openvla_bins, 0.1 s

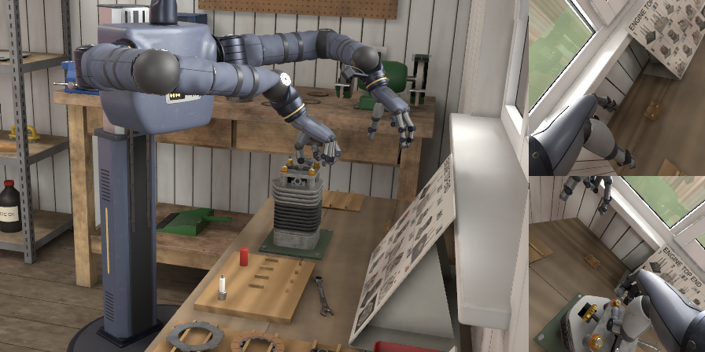R 125 -20 1574, -3 96 29, 100 6 -7, 10, tips 17 29 106, 18 65 108, 6 43 74, -10 41 66, -21 39 59. L 325 -98 1744, -5 95 29, -73 -23 64, 94, tips 15 8 124, 24 -101 125, 6 -101 125, -10 -41 66, -21 -39 60. Base. Camera 608, 4 -96 -29

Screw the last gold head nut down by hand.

128 128 128 129 116 124 27 128 128 128 128 128 128 128 128 128 128 128 128 128 128 128 128 128 128 128 128 128 249 128 128 128 128 128 128 128 128 128 128 128 128 128 128 128 128 128 128
